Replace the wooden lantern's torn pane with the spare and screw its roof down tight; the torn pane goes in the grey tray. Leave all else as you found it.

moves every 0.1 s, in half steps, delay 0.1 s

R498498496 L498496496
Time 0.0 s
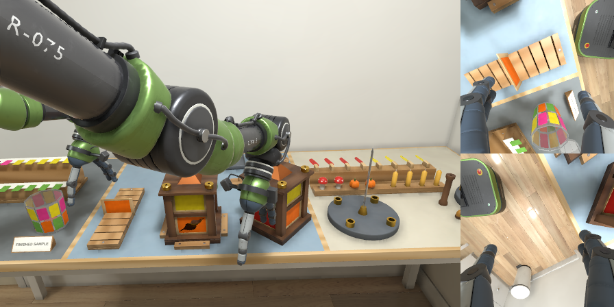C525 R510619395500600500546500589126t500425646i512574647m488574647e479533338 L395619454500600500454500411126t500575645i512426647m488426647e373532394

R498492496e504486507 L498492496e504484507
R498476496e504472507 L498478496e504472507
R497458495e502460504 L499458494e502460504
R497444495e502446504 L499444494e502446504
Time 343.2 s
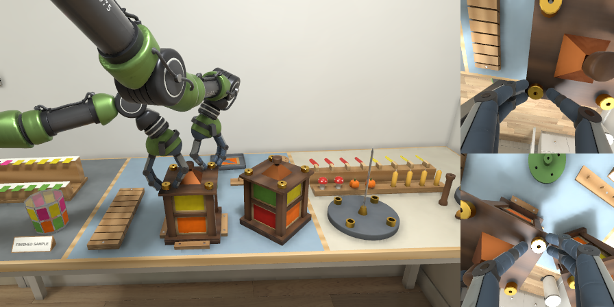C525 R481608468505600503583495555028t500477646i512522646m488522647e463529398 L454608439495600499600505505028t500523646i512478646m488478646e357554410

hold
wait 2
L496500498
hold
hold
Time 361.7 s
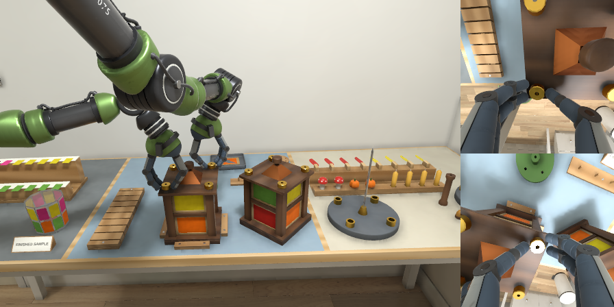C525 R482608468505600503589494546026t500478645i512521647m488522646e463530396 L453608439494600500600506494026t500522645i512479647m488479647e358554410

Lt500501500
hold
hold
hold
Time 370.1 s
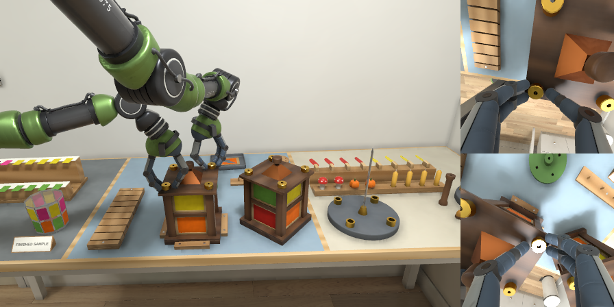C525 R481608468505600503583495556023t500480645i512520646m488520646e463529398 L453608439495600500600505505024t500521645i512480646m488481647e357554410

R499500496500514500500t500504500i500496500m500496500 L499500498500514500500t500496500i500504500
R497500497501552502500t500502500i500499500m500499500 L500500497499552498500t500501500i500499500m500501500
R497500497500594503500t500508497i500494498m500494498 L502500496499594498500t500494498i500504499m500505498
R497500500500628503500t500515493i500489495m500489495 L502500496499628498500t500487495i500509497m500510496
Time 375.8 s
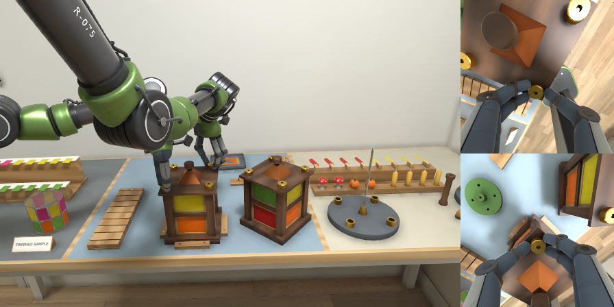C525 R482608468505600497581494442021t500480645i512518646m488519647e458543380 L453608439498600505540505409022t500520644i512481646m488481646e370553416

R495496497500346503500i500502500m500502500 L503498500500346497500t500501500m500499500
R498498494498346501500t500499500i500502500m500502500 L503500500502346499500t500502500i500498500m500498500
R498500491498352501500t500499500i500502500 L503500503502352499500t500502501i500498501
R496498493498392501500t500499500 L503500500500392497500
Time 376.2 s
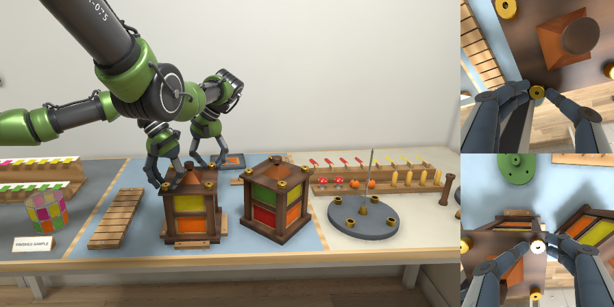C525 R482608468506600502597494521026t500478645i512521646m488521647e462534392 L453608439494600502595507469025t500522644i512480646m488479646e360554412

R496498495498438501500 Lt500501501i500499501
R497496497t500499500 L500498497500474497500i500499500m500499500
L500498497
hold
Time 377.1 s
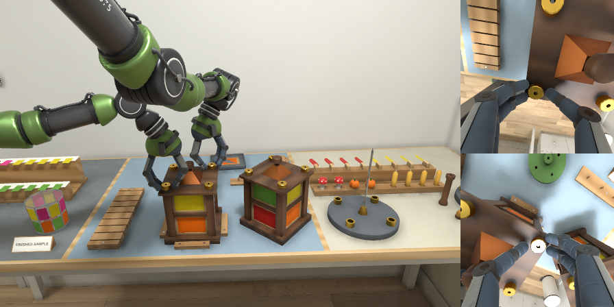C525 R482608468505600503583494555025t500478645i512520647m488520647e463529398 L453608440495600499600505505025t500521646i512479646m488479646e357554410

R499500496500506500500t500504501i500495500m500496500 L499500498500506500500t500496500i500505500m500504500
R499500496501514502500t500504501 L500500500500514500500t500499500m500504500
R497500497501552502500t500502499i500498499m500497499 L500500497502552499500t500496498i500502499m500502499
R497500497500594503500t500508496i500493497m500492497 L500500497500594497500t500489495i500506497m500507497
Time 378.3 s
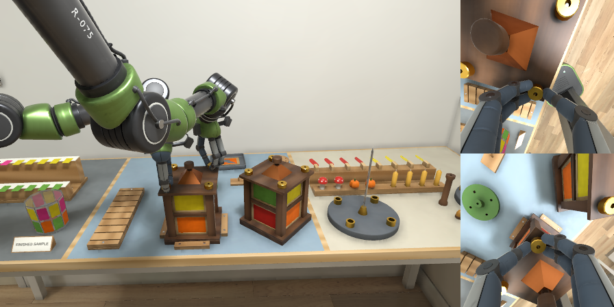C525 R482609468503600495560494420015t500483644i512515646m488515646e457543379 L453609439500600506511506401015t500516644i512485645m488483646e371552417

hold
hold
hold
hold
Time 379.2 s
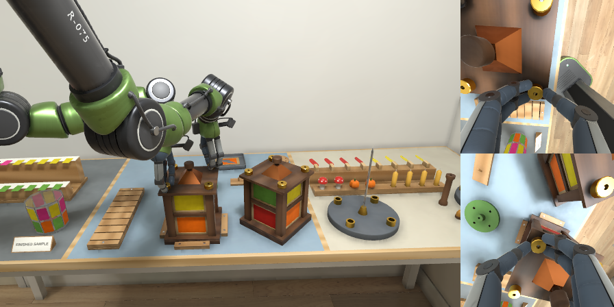C525 R482609468503600495550495414017t500482645i512516646m488516647e455545376 L453609439500600505499505400017t500517645i512483646m488482646e374552418

R494494500501354502500 L502494499499354498500
R493494498500346503500 L502496499499348498500m500499500
R493496495500346503500i500502500m500502500 L503498500500346497500t500501500i500499500
R496496493500344503500i500502500m500502500 L503500500500344497500t500501500
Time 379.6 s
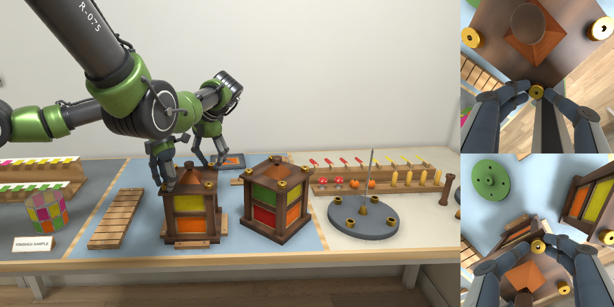C525 R482608469506600498595494469022t500479645i512519646m488519647e460539386 L453608439496600504566506425023t500520645i512481646m488479646e365554414

R498498491498352501500t500499500i500502500m500502500 L501500502502352499500t500502500i500499500m500499500
R499498493498392501500t500498501i500502500m500502500 L503500500500392497500i500499500
R496498495498438501500
L502498499500474497500t500501500i500499500
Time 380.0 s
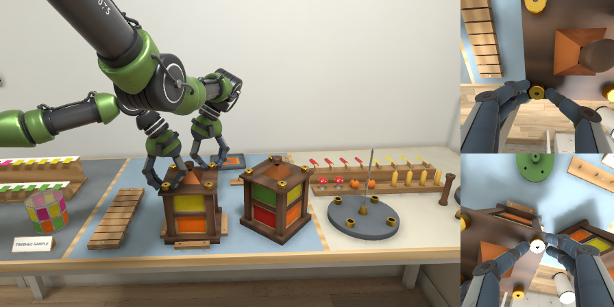C525 R482608468505600503589494546026t500478645i512521646m488521647e463530397 L453608440494600500600506494025t500522645i512480646m488479646e358554410

L500498497
Lt500501501i500499501
R500498497
hold
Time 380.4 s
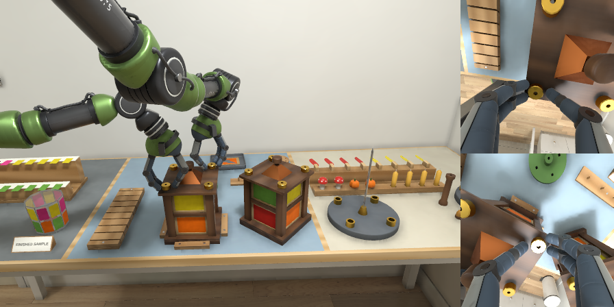C525 R482608468504600503583495556028t500477646i512522646m488522647e463529398 L453608440495600499600505506027t500523645i512479646m488478646e357554410

Rt500505500i500496500m500495500 Lt500496500i500504500m500503501
R500498497500502500500 L499500498500502500500t500494500i500506500m500504501
R500498497500504500500t500506500i500496500m500495500 L499500498501504502500i500506500m500504500
R499500496500506500500i500496500m500495500 L499500498500506500500t500499500i500501500m500501500
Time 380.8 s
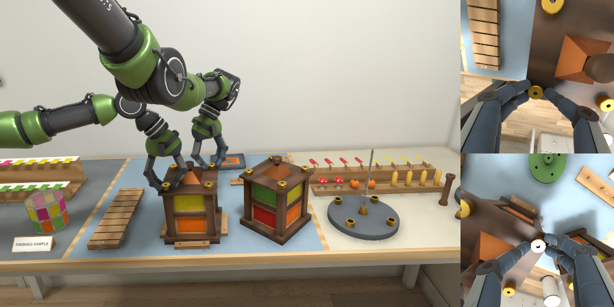C525 R482608468504600503583495555020t500481646i512519646m488518647e463529398 L453608440495600500600505505020t500519646i512482647m488481647e357554410

R499500496500514500500t500504499i500499500m500497499 L500500497502514499500t500495498i500504498m500504498
R497500497501552502500t500510496i500494498m500493497 L500500497500552497500t500490496i500507497m500508497
R496500498501594502500t500516493i500489496m500488495 L500500497499594498500t500488495i500510497m500510497
R497498500501628502500t500517492i500488495m500487495 L502500496499628498500i500509497
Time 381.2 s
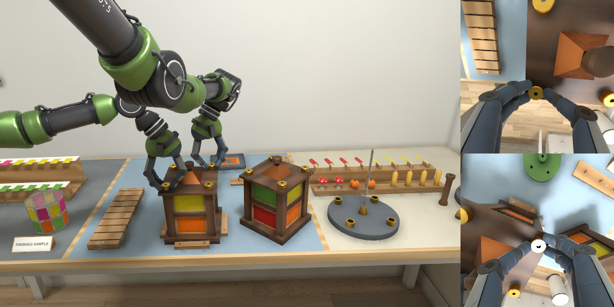C525 R482609468505600502590495542016t500483645i512517646m488516646e463530397 L453609440495600501599505490016t500517645i512484646m488483646e357554410

R497498500501644502500t500518492i500487495m500486495 L500498494499644498500t500488495i500509497m500509497
R498498501500652503500t500517493 L499498493499652498500t500486494i500510496m500510496
R500498503501654502500 L499498493499654498500t500484494i500512496m500512496
R501498502501654502500m500487495 L496498495499654498500t500484493i500512495
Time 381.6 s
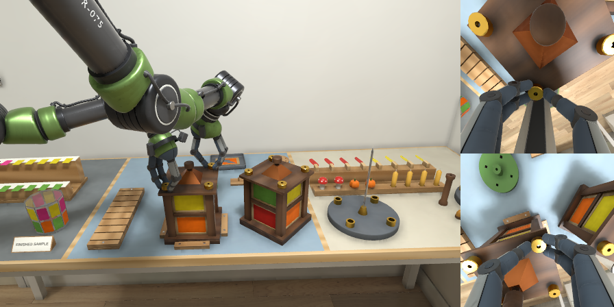C525 R482609468505600497591494458014t500484645i512516646m488515646e460540384 L453609439497600505557506418015t500516644i512484646m488484646e366553414

R501498502502646499500 L495498497498646501500
R501498502503608500500 L495498497498608501500m500513495
R501498502503564500500
L497498497498528501500
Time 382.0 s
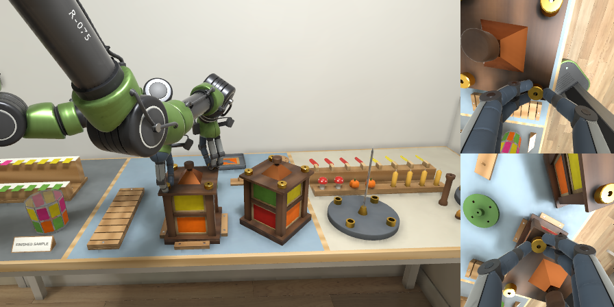C525 R482609468502600495550495414014t500484645i512516646m488516646e456544377 L453609439500600506499506400015t500516644i512484646m488484646e373552417

hold
hold
hold
R502496499502498499500t500513495i500491497m500490497 L499498498500498500500t500488496i500510497m500510497
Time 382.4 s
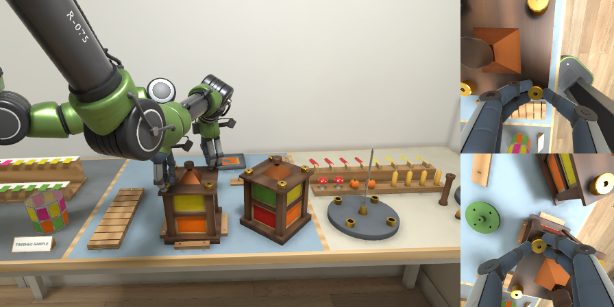C525 R482609469502600495543495410014t500484645i512516646m488516646e455545376 L453609439500600505492505400015t500516644i512484646m488484646e375552418

R500496500502488499500t500504498i500497499m500496499 L497496497500488500500t500496499i500503499m500503499
R499494498502448499500t500499500i500501500m500501500 L497494497500448500500t500501500i500499500m500499500
R499494498500404500500t500498500i500502500m500502500 L500494497499404498500t500502500i500498500m500498500
R497494500501368502500t500497500i500503500m500503500 L500494497499370498500t500503500i500497500m500498500
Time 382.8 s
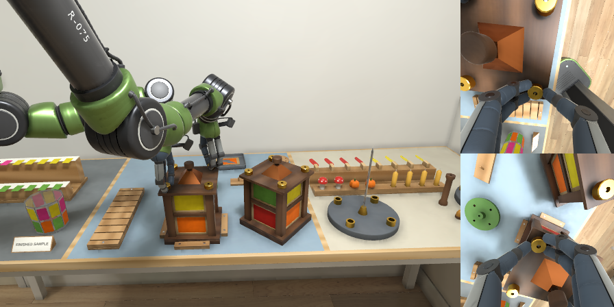C525 R482608468503600496555495417018t500482645i512518646m488517647e455545376 L453608439500600505505505400018t500517645i512483646m488481647e374552418

R496494498501352502500t500497500i500503500m500503500 L503496497499354498500t500503500m500498500
R492494497501346502500i500502500m500503500 L503496497499346498500
R493496495500346503500 L503498500500344497500
R495496494498346501500t500499500i500501500 L501498502500344497500t500501500i500498500m500499500
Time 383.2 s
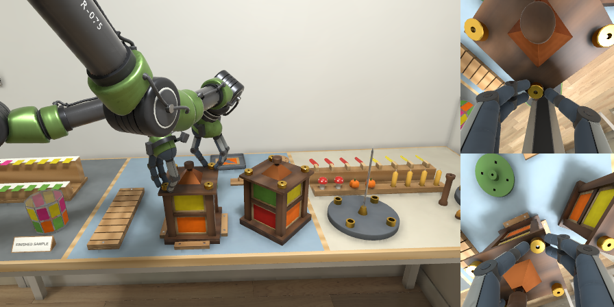C525 R482608468506600499598494480024t500479645i512520646m488520647e460539385 L453608439495600504574506433024t500520645i512480646m488479647e365554414

R499498493498354501500t500499500m500501500 L503500503502354499500t500501500
R499498493498392501500t500499500i500501500m500501500 L504500502500394497500t500502500m500499500
R498498494498436501500t500499500 L504498499502438496500
Ri500501500 Lm500499500
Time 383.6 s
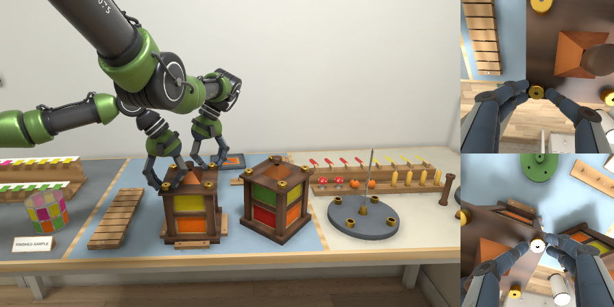C525 R482608468505600503587494550026t500478645i512521646m488522647e463530396 L453608440494600500600506498026t500522645i512479646m488479647e358554410

Rt500499500 L500498497
Lt500501501
R499498498
Rt500504500i500497500m500496500 Lt500497500i500504500m500504500
R499498498500502500500t500510500i500490500m500495500 L499500498500502500500t500490500i500505500m500505500
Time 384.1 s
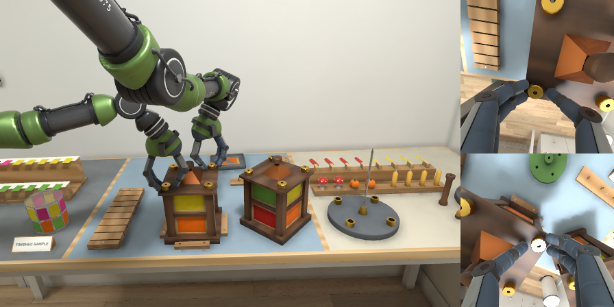C525 R482608467505600503583495556028t500477645i512522646m488522647e463529398 L454608439495600500600505506028t500523646i512478646m488478647e357554410

R499500498t500507500m500495500 L497502500t500495500m500505500
R499500498502504499500t500505500i500496500m500495500 L499502498500504503500t500495500i500505500m500505500
R500502497502506499500t500502499i500499499m500499499 L499504498500506503500t500494497i500505498m500505498
R499504496503514497500t500515494i500489496m500489496 L500504497500514506500t500480490i500515494m500515494
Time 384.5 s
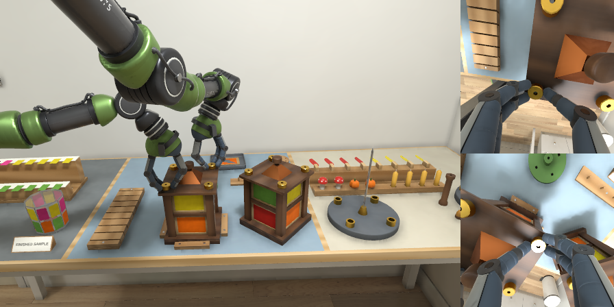C525 R482608468505600503583494555018t500482646i512516647m488518647e463529398 L453608440495600500600505505018t500518646i512482647m488482647e357554410

R497504497502530496500t500528485i500479491m500479491 L502504499500530506500t500469481i500524488m500525488
R497504497502566496500t500535478i500472486m500472486 L500502497501564504500t500466479i500527487m500527487
R497502500502602499500i500472486 L499502496500602503500t500468481m500527487
R498500501500628500500t500532480m500473487 L498500494500628500500
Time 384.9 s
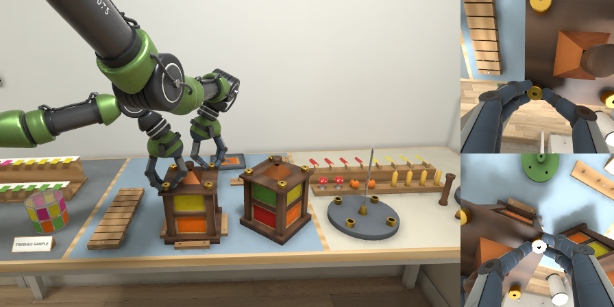C525 R481609468507600503590492542013t500485644i512515646m488516646e462531395 L454609439492600501599508490013t500514643i512484646m488484646e359554411

R498500501501642502500 L498500494499642498500
R501500502500648500500 L496500495499648498500
R501500502500644500500 L495500497497644500500
R501500502500620500500 L496500498497620500500
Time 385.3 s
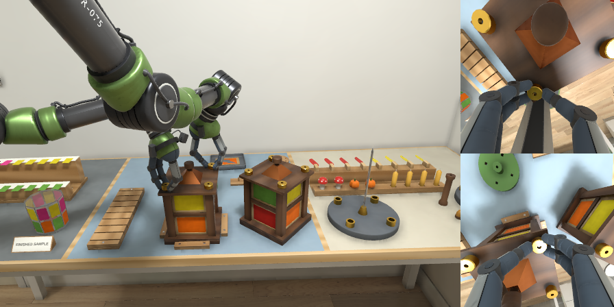C525 R481609468508600498596491473013t500485644i512515646m488516646e460538386 L453609439494600507569509428013t500514644i512484646m488484646e365554414

R502500499501590502500 L496500498498590501500
R502500499503566500500 L497500500498566501500
R500500497502554499500 L497500500500554500500
R500500497502550499500 L497500500500548500500
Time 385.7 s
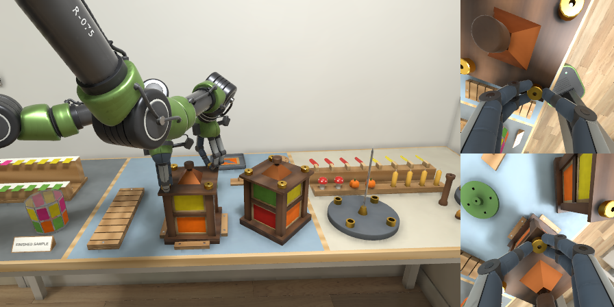C525 R482609469505600493567491426013t500485644i512515646m488516646e457543380 L453609439498600509519509402013t500514644i512484646m488484646e371553416

R502500499500546500500 L497500500500544500500
R500502497500532500500 L497500500500532500500
hold
R500500497
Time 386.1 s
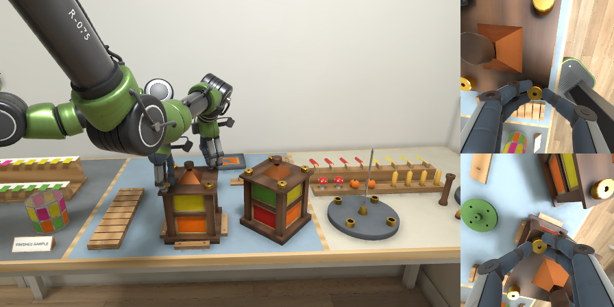C525 R482609469504600492547492412013t500486644i512515646m488516646e455544378 L453609439500600509495509400013t500514644i512484646m488484646e373552417

hold
R500500497500502500500 L500500500
hold
hold
Lt500470482m500527486
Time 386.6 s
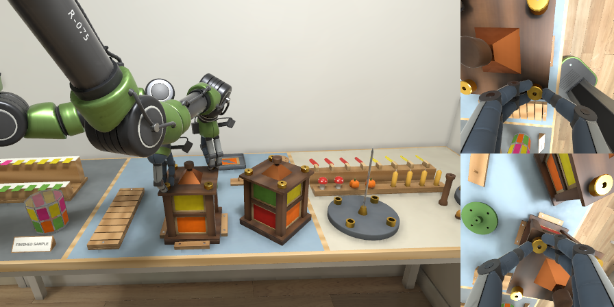C525 R482609469504600492544492410013t500485644i512515646m488516646e455544377 L453609439501600509492509401013t500514644i512484646m488484646e374552417

Rt500531482i500472486
Rt500520491i500482493m500483493 Lt500481491i500517493m500517493
R500500497503498500500t500504499i500497499m500497499 L500498500497500500500t500496499i500503499m500503499
R500498497504498502500t500499500i500501500m500501500 L500498500496498501500t500501500i500499500m500499500
R500498497505496503500t500498500i500502500m500502500 L500496500493498501500t500502500i500498500m500498500
R500496497504494502500t500497500i500503500m500503500 L500496500496492501500t500502500i500497500m500497500
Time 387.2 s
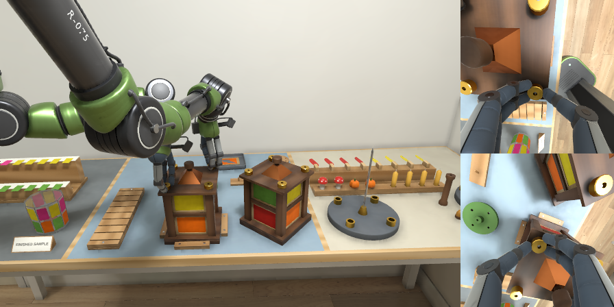C525 R482609469503600494544493411017t500483645i512517646m488518646e455544377 L453609439500600507492507401018t500517644i512483646m488482646e374552418

R499494498504486502500t500495500i500506500m500505500 L499494498497484500500t500504500i500495500m500495500
R499494498503464500500t500494500i500506500m500505500 L497494497497464500500t500506500i500494500m500495500
R496494498501426502500 L497496497497428500500t500506501
R496496498501392502500 L500498497499392498500
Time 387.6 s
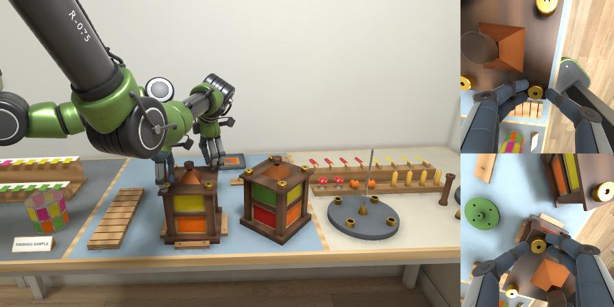C525 R482608469503600496554495416028t500477645i512523646m488523646e456545376 L453608439499600505504505400028t500522644i512477646m488477646e374552418

R494496500501368502500t500499501 L503498497499368498500
R495496497503358503500t500499501 L502498499499358498500
R495496497501354504500 L502498499499354498500
R496496495500354503500 L502498499502354499500
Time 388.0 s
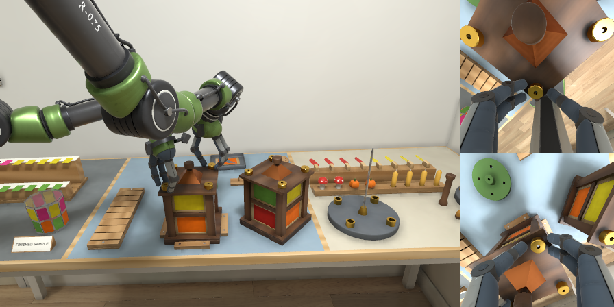C525 R482608468505600499595495470031t500475645i512524646m488524646e460540384 L453608439496600503567505426032t500525645i512476646m488476646e366553414

R498498494498354501500 L501498502502354499500
R496498493500370500500 L503498503502370499500
R496498493498410501500 L503498500500412497500
hold
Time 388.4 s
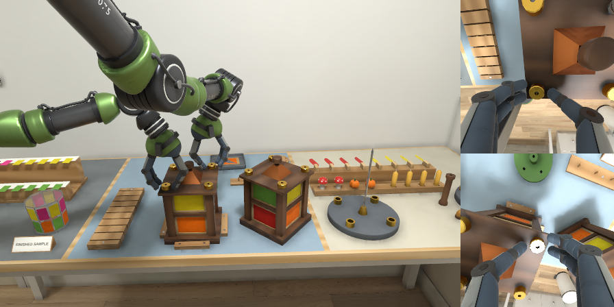C525 R482608468505600503590494544032t500475646i512524646m488524646e463531395 L453608440494600500599506492032t500525645i512476646m488476646e358554411

L502500496502482499500
L500500497502494499500
R500498497
hold
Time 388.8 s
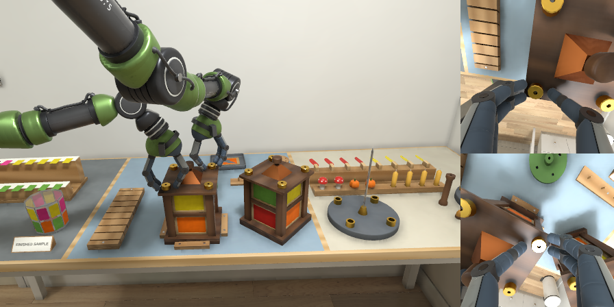C525 R482608468504600503583495556032t500475646i512524646m488524646e463529398 L453608439495600500600505505032t500525645i512476646m488476646e357554410

hold
Rt500507500i500494500m500494500 Lt500494500i500506500m500506500
R499500498502502499500t500512500i500489500m500488500 L497500500t500489500i500511500m500511500
Rt500505499i500497500m500497500 L497500500500502500500i500511500m500511500
R500502497503504497500t500513495i500490497m500490497 L497502500500504503500t500494498i500504499m500505499
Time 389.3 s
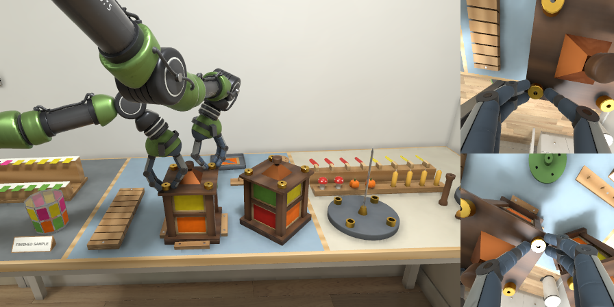C525 R482608468504600503583495555018t500482646i512518647m488517647e463529398 L453608440495600500600505505019t500518645i512482646m488482647e357554410

R500502497503508497500t500524487i500482492m500482492 L500502500501508504500t500483491i500512494m500513494
R500502497503518495500t500534480i500473487m500472487 L500504500500518506500t500471482i500521489m500522489
R499502498503528495500 L500504500500528506500t500467480i500524488m500525487
R499502498502538496500t500531481 L499502498501536504500i500525488m500526487
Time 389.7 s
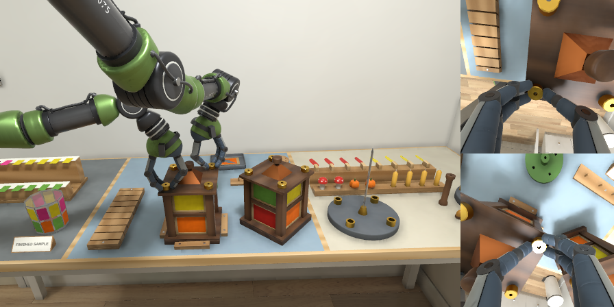C525 R482609468506600504586493550013t500485644i512515645m488516646e462530397 L453609440493600500600507499014t500515643i512484645m488484646e358554410

R499500498500546497500 L499500498500542503500
R502500499500550500500t500531482 L499500498501544502500
R502500499500550500500 L497500500500544500500
R502500499500550500500 L497500500500544500500
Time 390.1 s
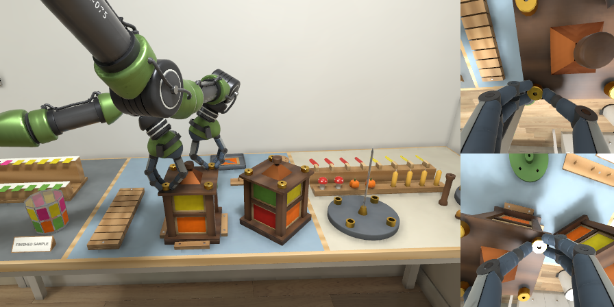C525 R481609468508600502595491529013t500485643i512515645m488516646e462533393 L453609439491600502597509478013t500515643i512485645m488484646e360554411

R502500499500552500500 L497500500500546500500
R502500499500552500500 L496500498500546500500
R502500499500552500500 L496500498500540500500
R502500499502552499500 L497500500500528500500
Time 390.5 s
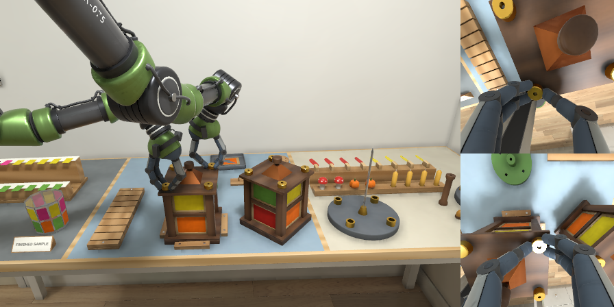C525 R481609468509600500600491502013t500485643i512515645m488516646e461535390 L453609439492600504589509455013t500515643i512485645m488484646e362554412

R502500499502546499500 L497500500
R502500499
R502500499500518500500
hold
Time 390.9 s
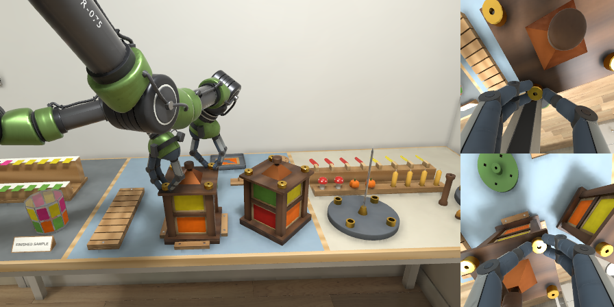C525 R481609468509600499598491480013t500485643i512515645m488516646e460538387 L453609439493600505585509448013t500515643i512485645m488484646e362554412

hold
hold
hold
hold
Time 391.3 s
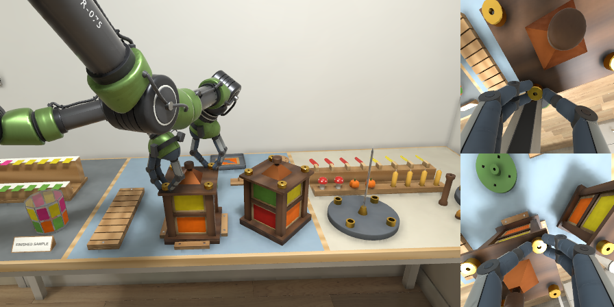C525 R481609468508600498597491478013t500485643i512515645m488516646e460538387 L453609439493600505585509447013t500515643i512485645m488484646e363554413

hold
R502500499500504500500t500530483m500473486 L497500500500506500500
R502500499500514500500 L497500500500514500500t500470483
R502500499500526500500 L497500500500526500500
R502500499500538500500 L497500500500538500500
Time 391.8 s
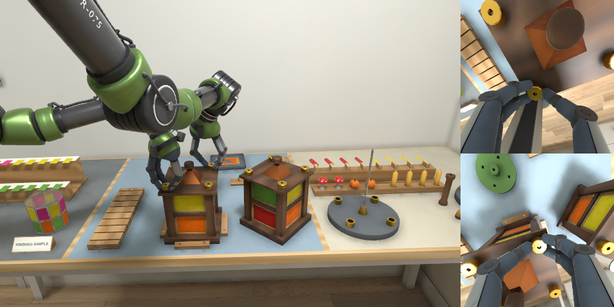C525 R481609468508600498596491474013t500485643i512515645m488516646e460538386 L453609439493600505582509444013t500515643i512485645m488484646e363554413

R502500499502548499500 L497500500500546500500
R502500499502552499500 L497500500500552500500
R502500499500554500500 L497500500500554500500
R502500499500554500500 L496500498500554500500
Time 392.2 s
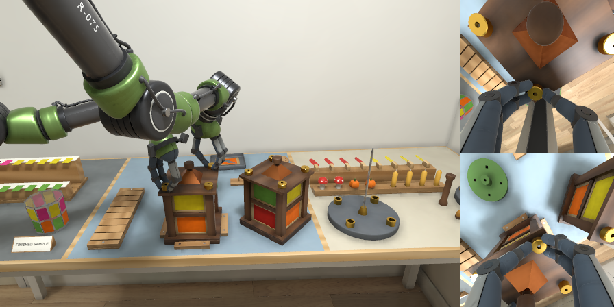C525 R481609468508600496589491455013t500485643i512515645m488516646e459540384 L453609439494600506569509428013t500515643i512485645m488484646e365554414

R502500499500546500500 L497500500500546500500
hold
L497500500
hold
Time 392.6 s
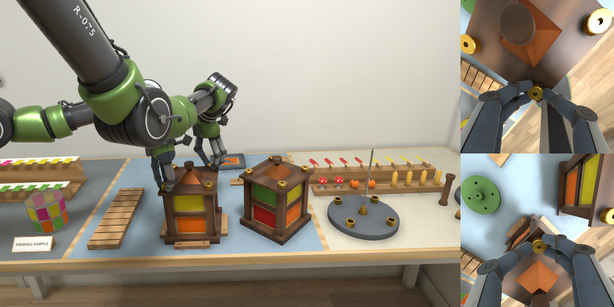C525 R482609468506600494575492434013t500485643i512515645m488516646e457542381 L453609439496600507549508413013t500515643i512485645m488484646e368553415

hold
hold
R500500497500502500500 L497500500500502500500
R500500497500510500500 L497500500500510500500
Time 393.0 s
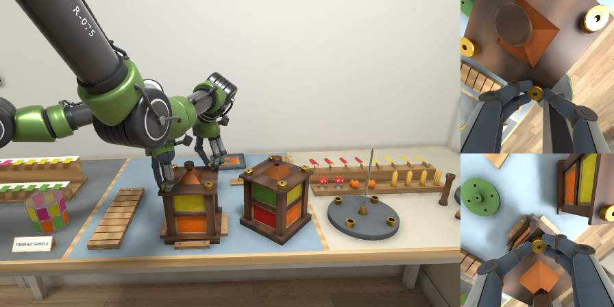C525 R482609469506600494573492433013t500485643i512515645m488516646e457542381 L453609439496600507547508412013t500515643i512485645m488485646e368553415

R500500497500520500500 L497500500500520500500
R502500499500532500500 L497500500500530500500
R502500499500542500500 L497500500500538500500m500527486
R502500499499550498500t500529484i500474487 L497500500500542500500
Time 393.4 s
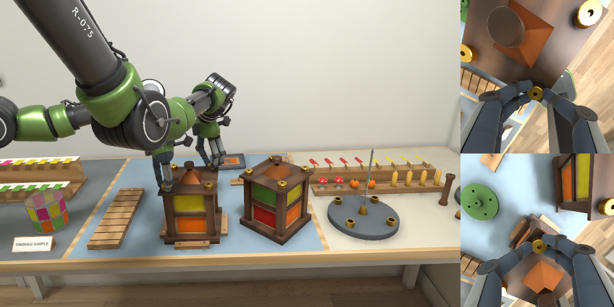C525 R482609469505600494565492425013t500485643i512515645m488516646e457543380 L453609439497600508538508408013t500515643i512485645m488485646e369553415

R502500499500550497500 L497500500500544500500
R502500499502538499500 L497500500501546502500
L497500500501544502500
R500500497500510500500 L497500500501534502500
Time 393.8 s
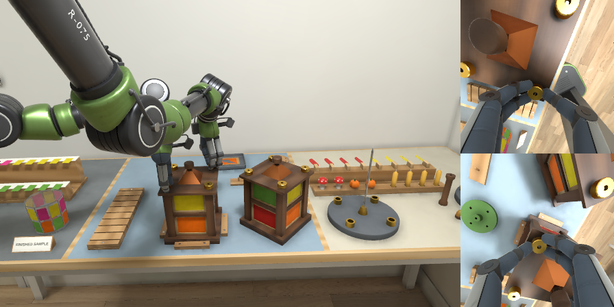C525 R482609469504600493546492411013t500485643i512515645m488516646e455544377 L453609439498600508515508402013t500515643i512485645m488485645e371552417

L497500500500520500500
hold
hold
hold
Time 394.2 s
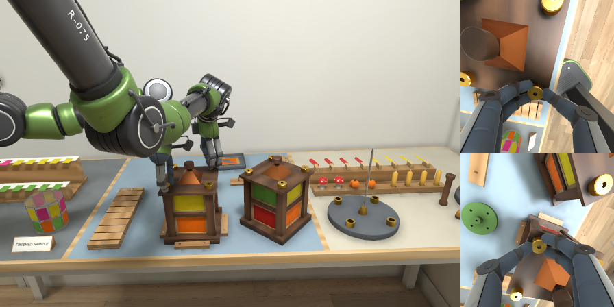C525 R482609469504600492544492410013t500485643i512515645m488516646e455544377 L453609439499600508505508400013t500515643i512485645m488485645e373552417

hold
R500500497503500500500t500516493i500486494m500485494 L498500501497500500500t500484493i500513495m500514494
R500498497504498502500t500501500i500499500m500499500 L498498501496498501500t500501500i500501500m500501500
R500496497505498503500t500499500i500501500m500501500 L498496501494498500500t500501500i500499500m500499500
R500496497504496502500t500498500i500503500m500502500 L497496500494496500500t500502500i500497500m500497500
R499494498504488502500t500497500i500504500m500503500 L499494498497488500500t500502500i500497500m500496500
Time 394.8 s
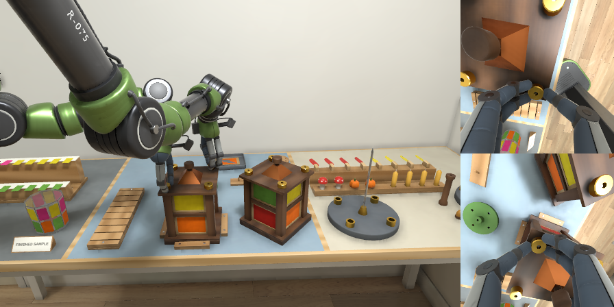C525 R482609469503600494544493411017t500483644i512516646m488517646e455545376 L453609439499600506505507400017t500518644i512483646m488484646e373552417

R499494498503474500500i500504500m500503500 L499494498499474498500t500502500i500497500
R499494498501438502500m500503500 L500494497499442498500
R496496498501402502500t500498500i500503500m500503500 L500496497499408498500m500498500
R496496498501374502500t500497500 L500498497500384500500t500503500i500498500m500497500
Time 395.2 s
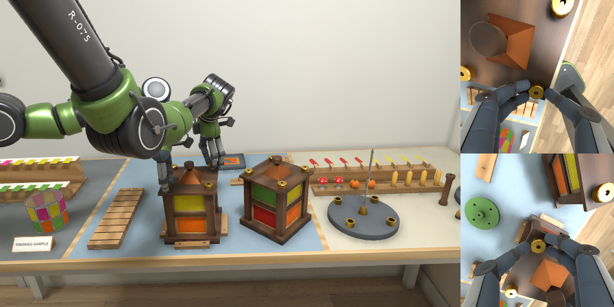C525 R482608468504600496561495421024t500480644i512521646m488521646e457543378 L453608439499600505524505403023t500520644i512480645m488480646e370553416

R493496498501360502500t500497501i500502501 L502498499500372500500t500504501i500497501
R495496497500354503500t500497501i500502501m500502500 L502498499499368498500m500498501
R495496497500352503500 L502498499500366497500i500498501m500498501
R498498494498352501500 L501498502502364499500t500501501
